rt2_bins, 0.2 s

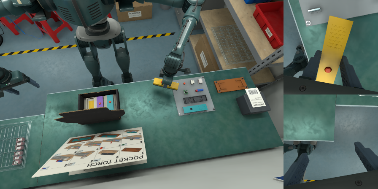R 378 -361 175, 0 0 -100, 26 -97 0, 93. L 422 380 115, 1 0 -100, 92 -40 1, 37. Base. Camera 738 203 819, -35 4 -94, 14 99 -1

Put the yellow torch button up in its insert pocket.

0 128 128 128 128 128 128 40 132 91 128 129 128 101 189 128 128 128
